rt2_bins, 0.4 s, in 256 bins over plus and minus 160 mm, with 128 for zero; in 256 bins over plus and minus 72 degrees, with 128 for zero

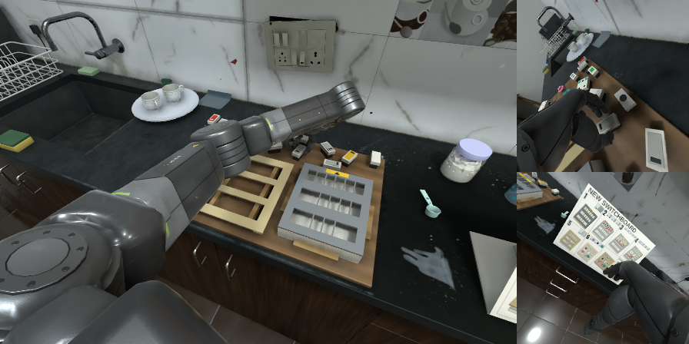R 308 -465 225, 0 0 -100, 97 24 0, 96, tips 15 -12 123, 21 106 124, 4 106 125, -13 107 122, -28 104 102. L 598 318 47, -1 0 -100, 5 -100 0, 36, tips 15 -21 124, 24 -72 125, 6 -72 125, -10 -40 66, -21 -39 60. Base. Head 38 44. Camera 70 49 541, 54 44 -72, 61 -79 -2

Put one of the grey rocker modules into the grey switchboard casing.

0 128 128 128 128 128 128 0 128 128 128 128 128 128 128 128 128 128 128 128 128 128 128 128 128 127 128 128 128 159 128 128 128 128 128 128 128 128 128 128 128 128 128 128 128 128 128 128 128 128
